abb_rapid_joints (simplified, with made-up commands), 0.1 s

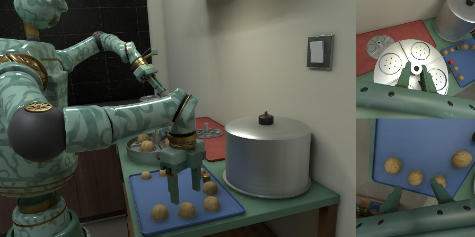R joints 54 72 -52 105 111 -108 -57, 440 -418 65, 0 0 -100, 87 50 0, 66. L joints 129 44 -115 125 87 -56 72, 508 100 249, 54 -36 -76, -56 -83 -1, 22. Torso joints 298. Base. Camera 279 -996 399, 25 94 -24, 96 -27 -6
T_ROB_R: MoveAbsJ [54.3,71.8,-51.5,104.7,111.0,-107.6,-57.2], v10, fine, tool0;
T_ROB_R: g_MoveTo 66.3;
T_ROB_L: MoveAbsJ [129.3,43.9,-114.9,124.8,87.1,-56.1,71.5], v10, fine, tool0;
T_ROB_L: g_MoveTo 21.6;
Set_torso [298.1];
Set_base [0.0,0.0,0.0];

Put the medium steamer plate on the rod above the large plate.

T_ROB_R: MoveAbsJ [54.2,71.8,-51.5,104.7,111.0,-107.5,-57.3], v10, fine, tool0;
T_ROB_L: MoveAbsJ [128.9,38.2,-113.4,128.9,83.3,-58.4,82.0], v300, fine, tool0;
T_ROB_L: g_MoveTo 0.0;
Set_base [0.1,0.1,0.0];
